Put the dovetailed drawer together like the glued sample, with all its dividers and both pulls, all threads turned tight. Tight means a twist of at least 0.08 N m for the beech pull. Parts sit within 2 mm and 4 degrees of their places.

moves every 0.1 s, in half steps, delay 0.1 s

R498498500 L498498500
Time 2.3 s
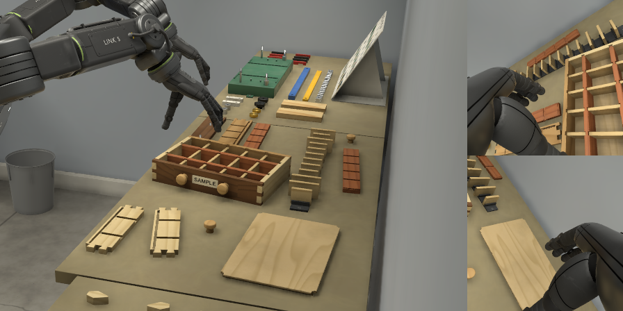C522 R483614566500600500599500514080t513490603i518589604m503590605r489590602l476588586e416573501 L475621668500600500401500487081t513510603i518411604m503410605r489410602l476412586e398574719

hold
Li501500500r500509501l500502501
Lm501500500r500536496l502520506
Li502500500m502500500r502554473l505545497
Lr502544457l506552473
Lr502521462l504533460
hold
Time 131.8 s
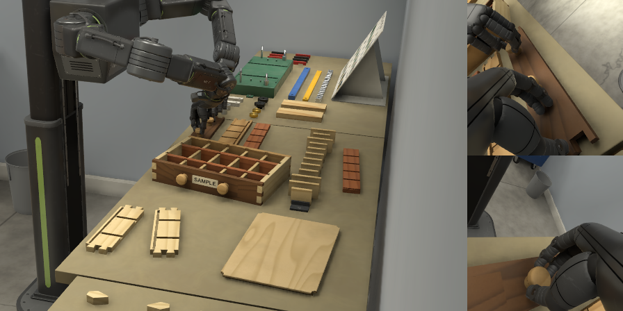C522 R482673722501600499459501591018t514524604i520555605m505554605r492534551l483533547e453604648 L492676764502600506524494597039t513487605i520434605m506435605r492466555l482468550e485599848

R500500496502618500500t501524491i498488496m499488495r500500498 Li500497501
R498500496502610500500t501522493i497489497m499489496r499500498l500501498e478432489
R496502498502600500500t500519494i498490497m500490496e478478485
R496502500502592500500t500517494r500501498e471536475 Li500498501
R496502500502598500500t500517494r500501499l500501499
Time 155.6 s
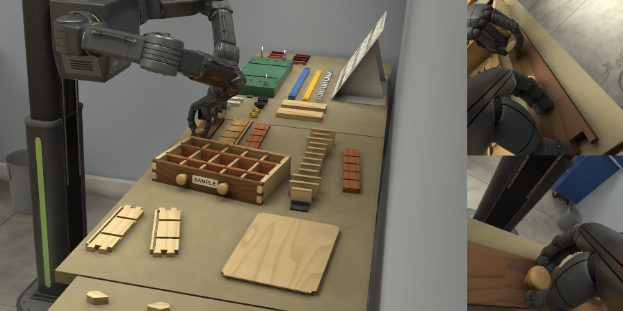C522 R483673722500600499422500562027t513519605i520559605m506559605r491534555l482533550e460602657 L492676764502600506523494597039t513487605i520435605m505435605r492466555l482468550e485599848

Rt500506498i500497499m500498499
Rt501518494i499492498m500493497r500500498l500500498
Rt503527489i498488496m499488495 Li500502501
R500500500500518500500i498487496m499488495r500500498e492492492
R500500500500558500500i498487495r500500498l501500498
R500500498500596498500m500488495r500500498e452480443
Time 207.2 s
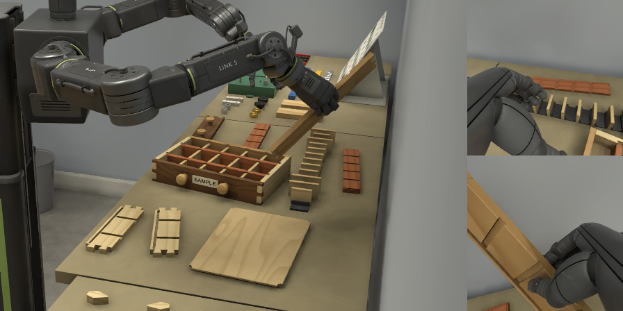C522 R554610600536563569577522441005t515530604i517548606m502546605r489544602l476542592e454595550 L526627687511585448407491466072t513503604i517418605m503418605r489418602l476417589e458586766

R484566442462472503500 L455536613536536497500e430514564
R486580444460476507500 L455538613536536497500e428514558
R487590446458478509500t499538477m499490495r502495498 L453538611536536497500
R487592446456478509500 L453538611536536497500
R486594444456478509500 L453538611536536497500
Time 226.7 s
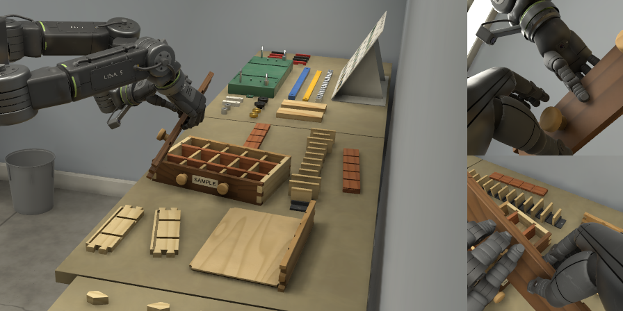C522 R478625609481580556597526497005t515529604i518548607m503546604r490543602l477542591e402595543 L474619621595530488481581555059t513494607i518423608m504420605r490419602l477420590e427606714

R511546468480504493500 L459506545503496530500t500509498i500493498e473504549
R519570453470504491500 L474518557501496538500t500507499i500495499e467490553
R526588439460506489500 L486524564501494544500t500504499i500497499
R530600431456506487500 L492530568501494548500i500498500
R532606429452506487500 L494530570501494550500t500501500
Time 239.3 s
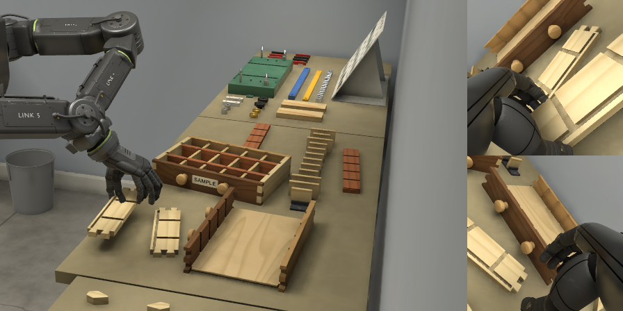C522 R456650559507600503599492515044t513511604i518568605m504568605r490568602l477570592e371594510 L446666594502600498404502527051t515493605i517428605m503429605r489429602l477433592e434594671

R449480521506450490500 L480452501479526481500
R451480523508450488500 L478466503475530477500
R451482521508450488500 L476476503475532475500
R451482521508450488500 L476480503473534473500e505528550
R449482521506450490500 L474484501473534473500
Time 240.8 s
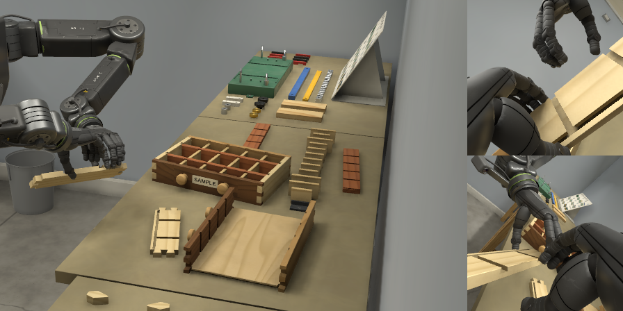C522 R426639571514595529532468589044t513511604i518568605m504568605r490568602l477570592e350601502 L434650592531573438457568559051t512493605i517429605m503429605r489428602l477434592e433602697

R451482521508448490500 L480484501473534471500
R451482521508448490500 L478486501473536473500e485546530
R451482521506448490500 L480486501473536473500e487538526
R453482521506450490500 L480486501473534473500
R455484519506454490500 L482488500475530475500
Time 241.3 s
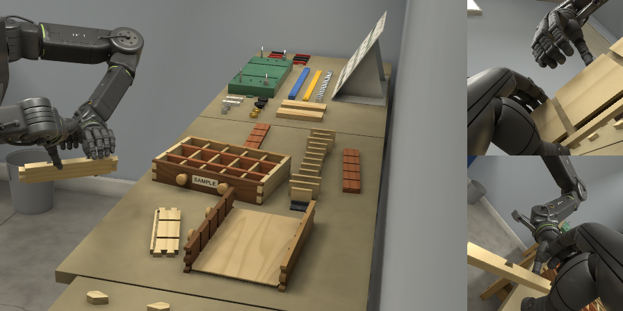C522 R416636575510592538496463593044t513511604i518568605m504568605r490568602l477570592e351603502 L430647591526554420486584552051t512493605i517429605m503429605r489428602l477434592e430611704

R462486517504462492500 L484490500479526479500
R470490513504472494500 L486492500486520484500
R480494509502482498500 L490494500492514490500
hold
R494496504500496500500 L496498502
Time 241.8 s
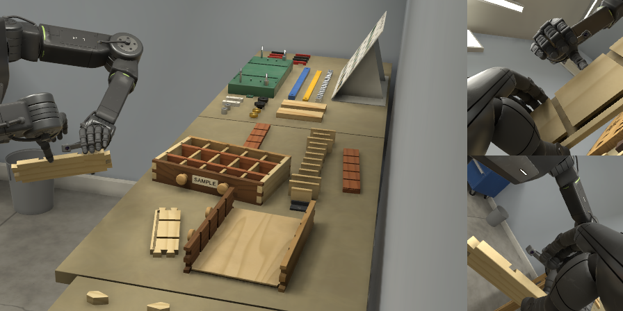C522 R410633578505591542474461588044t513511604i518568605m504568605r490568602l477570592e353604502 L428645590519541411504590543051t512493605i517429605m503429605r489428602l477434592e429615706

hold
hold
hold
hold
B506499500
B516497500
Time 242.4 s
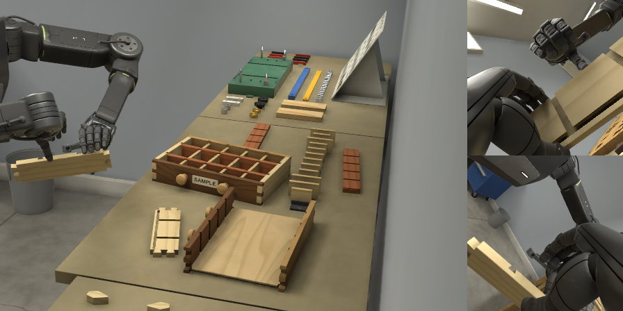C522 R410633578505591542473461588044t513511604i518568605m504568605r490568602l477570592e353604502 L428645590518541411505590542051t512493605i517429605m503429605r489428602l477434592e429615706

R504502500 B528494500
Lt504454485 B538492500
B546491500
B550490500
B552489500
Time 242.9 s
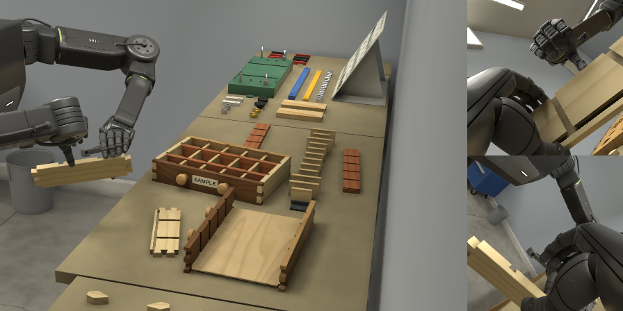C522 R425633571505591542473461588044t513511604i518568605m504568605r490568602l477570592e368604496 L442645583518541411505590542051t512493605i517429605m503429605r489428602l477434592e444615699

B551489499
B548490499
B541492500
B533493500
B522495500
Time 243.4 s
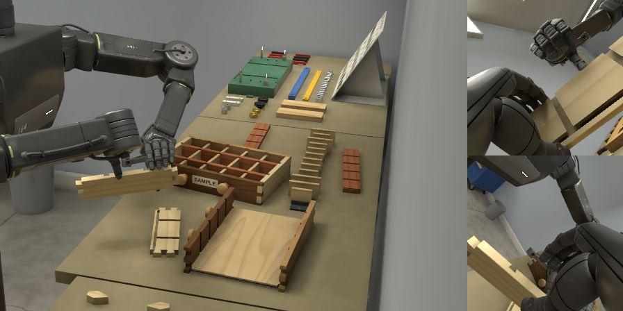C522 R449634559505591542474461588044t513511604i518568605m504568605r490568602l477570592e392604484 L467645571518541411505590543051t512493605i517429605m503429605r489429602l477434592e468615687

B511498500
hold
hold
hold
hold
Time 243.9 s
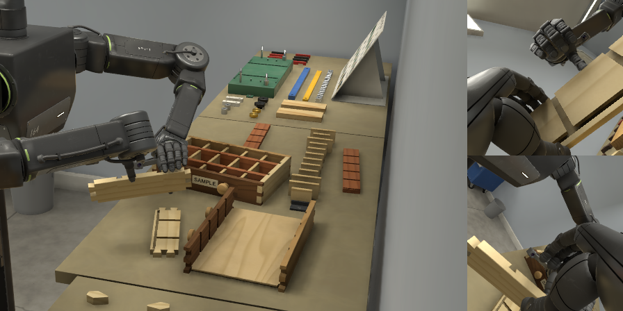C522 R454633557505591542473461588044t513511604i518568605m504568605r490568602l477570592e397604481 L472644569518541411505590542051t512493605i517429605m503429605r489429602l477434592e474615685

hold
hold
hold
R496506508500502500500t500502500i500499500m500499500r500499500l500499500
R498516514500504502500t500505500i500495500m500495500r500495500l500495500
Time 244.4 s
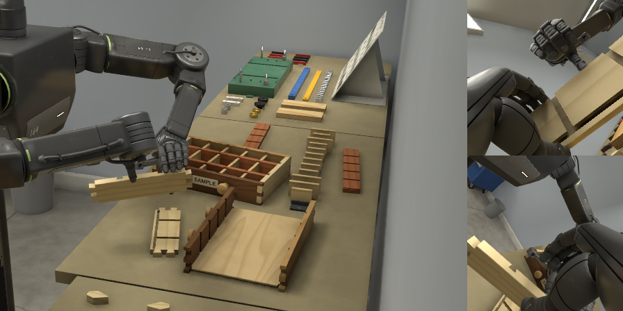C522 R455633556505591542474461588044t513511604i518568605m504568605r490568602l477570592e398604481 L472645569518541411505590542051t512493605i517429605m503429605r489429602l477434592e474615684

R501532522500506504500
R501544528500506506500t500505500i500495500m500495500r500495500l500496500
R501550530500506506500i500495500m500495500r500495500l500496500
R499550528t500503500m500495500r500495500l500495500
R499538522t500503500i500496500m500495500r500495500
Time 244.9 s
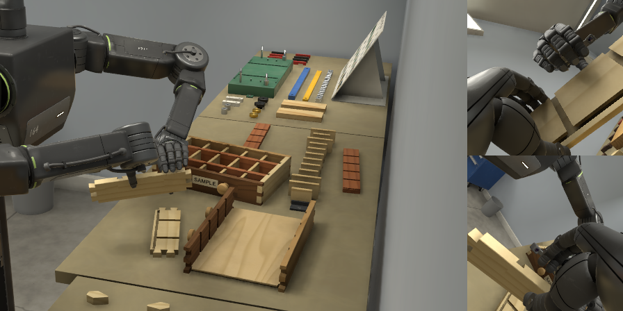C522 R455640560503591542478460589032t513517604i518561605m504561605r490561602l477564592e400606482 L472645569518541411505590542051t512493605i517429605m503429605r489429602l477434592e474615684

R498526514t500503500i500496500m500495500r500495500l500495500
Rt500503500i500496500m500495500r500495500l500495500
Rt499503500i500496500m500495500r500495500l500495500
Rt499503500i500496500m500495500r500495500l500495500
Rt500504500i500496500m500495500r500495500l500495500
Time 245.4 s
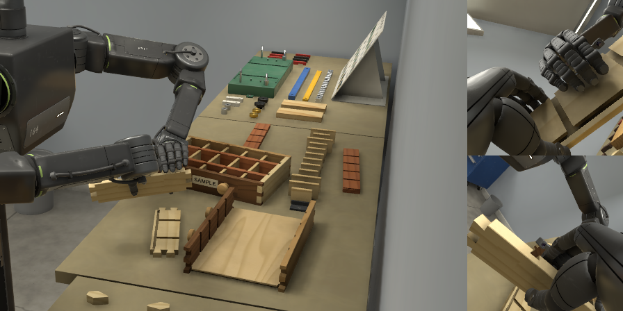C522 R455645563503591542479460589021t513520604i517555605m504553605r490554602l477556592e401609483 L472645569518541411505590542051t512493605i517429605m503429605r489429602l477434592e474615684

Rt500504500i500496500m500495500r500495500l500495500
Rt500504500i500495500m500495500r500495500l500495500
Rt500504500i500495500m500495500r500495500l500494500
Rt500502500i500495500m499500500r500500499l500494500
R498500502t500499500i500495500r500501499
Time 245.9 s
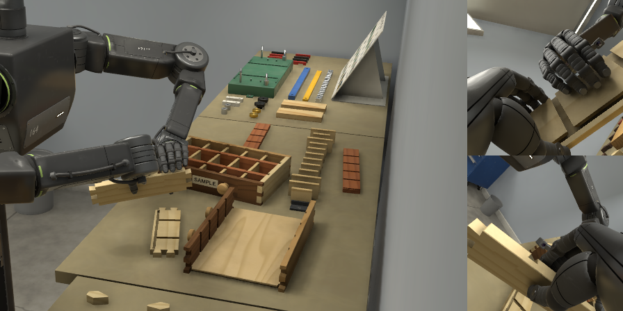C522 R455645563503591542479460589010t513525604i517549605m504547606r490548603l476548592e401609483 L472645569518541411505590542051t512493605i517429605m503429605r489429602l477434592e474615684

Ri500495500m500501499l501500499
Rt501510498i500496499m500496499r500499500l501497499 L498498502t501475496i500514499m501508499r500504500
Rt503528490i499489495m501492497r500498499 L498498500t500499500i500499500m500500501r500500501
Rt505540478i499481489m501488494r500495498l500498499 Lt500501500m500499500r500499500l500499500
Rt506541475i498478487m501487493r500495498l501496499 L498498502t500501500i500498500m500498500r500498500l500498500
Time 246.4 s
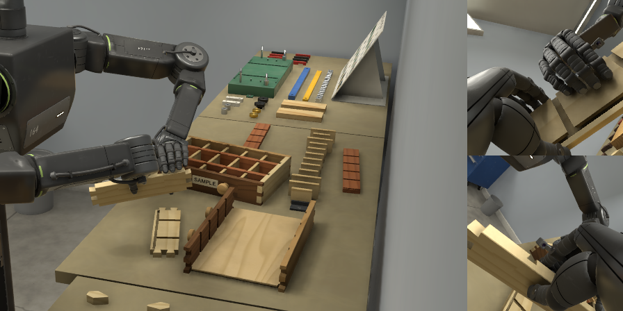C522 R455646563503591542479460589007t513526604i518545606m503546605r490548602l476546592e401609483 L472645569518541411505590542053t512494605i517429606m503428606r489428602l477434592e474615684

Rt506541475i499476486m500486493 Lt500501500i500498500m500498500r500498499l500497500
Rt505539476i499473485m500485492l501498500 Lt500502500i500497500m500497500r500496500l500495500
Rt503538476l500499500 L496498506t500507499i500492500m500492500r500492500l501492500
Rt502538476l500499500 L494494514t500509499i500488499m500488499r500488500l500490498
L495486526t501507500i500492500m500492500r500492500
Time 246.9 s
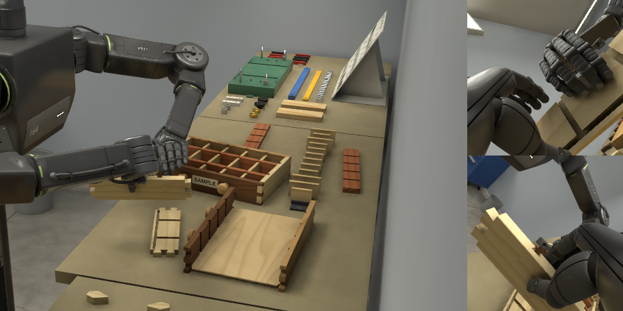C522 R455646563503591542479460589004t516529604i517548606m503545605r490544601l477543591e401609483 L472645569518541411505590542062t512498604i517424606m503424606r489423602l477427592e474615684

Rt501537477i498471484l500499500 L493478542502500500500t501503501i500497500m500497500r500498500l500494498
R508498496498502500500 L497472548508498502500t500499500i500502500m500502500r500502500
R522500485494506500500 L507466546516496504500t500498500i500503500
R543502471488512502500e522488507 L519464532526494505500
R569504454482518504500e530484509 L532464517536492507500m500501500r500501500
